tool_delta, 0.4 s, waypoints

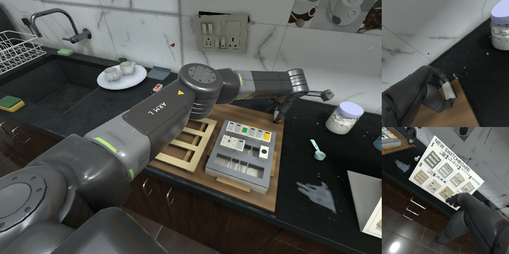R 550 315 -128, 0 100 0, 41 0 91, 96, tips 15 -12 123, 21 106 124, 4 106 125, -13 107 122, -28 104 102. L 334 495 545, 0 100 0, -35 0 -94, 43, tips 15 -18 124, 23 -75 125, 6 -75 125, -10 -40 63, -21 -39 57. Base. Head 38 44. Camera 540, -1 72 70, 100 2 0

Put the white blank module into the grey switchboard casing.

R500500500t500500500i500500500m500500500r500500500l500500500 L493516466500500500485t502476494i499513498m500511497r500499495l500499496 B500500500 E500500
